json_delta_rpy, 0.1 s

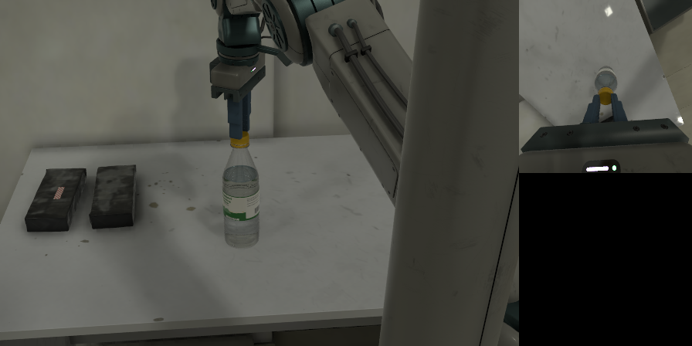R 703 197 228, 2 1 -100, -89 46 -1, 20. Camera -307 250 733, 86 -7 -51, -9 -100 0

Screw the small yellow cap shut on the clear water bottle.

{"arm": {"rotation": {"roll": -0.2, "pitch": 0.0, "yaw": -2.3}}}
